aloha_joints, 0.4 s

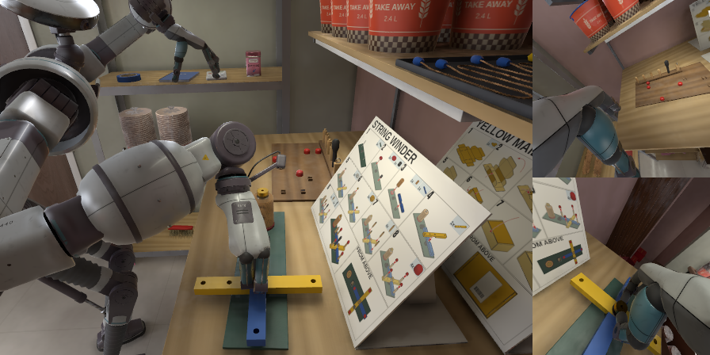R joints -21 71 58 120 47 -115 109, 419 -717 955, 1 0 -100, -26 -97 0, 10, tips 23 36 134, 27 77 136, 9 55 87. L joints 148 38 -81 134 87 -97 96, 508 15 1203, 0 0 -100, -100 0 0, 119, tips 21 14 152, 30 -130 154, 6 -130 154. Torso joints 397. Camera 270 -1134 1406, 35 81 -47, 91 -41 -2
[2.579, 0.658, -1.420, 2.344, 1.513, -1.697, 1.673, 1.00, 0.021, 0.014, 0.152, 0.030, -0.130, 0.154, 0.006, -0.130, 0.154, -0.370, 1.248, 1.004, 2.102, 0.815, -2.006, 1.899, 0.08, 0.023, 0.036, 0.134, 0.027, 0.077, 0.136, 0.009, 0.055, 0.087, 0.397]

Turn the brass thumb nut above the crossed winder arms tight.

[2.579, 0.658, -1.419, 2.344, 1.513, -1.697, 1.673, 1.00, 0.021, 0.014, 0.152, 0.030, -0.130, 0.154, 0.006, -0.130, 0.154, -0.369, 1.250, 1.003, 2.100, 0.817, -2.005, 1.900, 0.12, 0.020, 0.034, 0.134, 0.031, 0.081, 0.136, 0.009, 0.055, 0.087, 0.397]
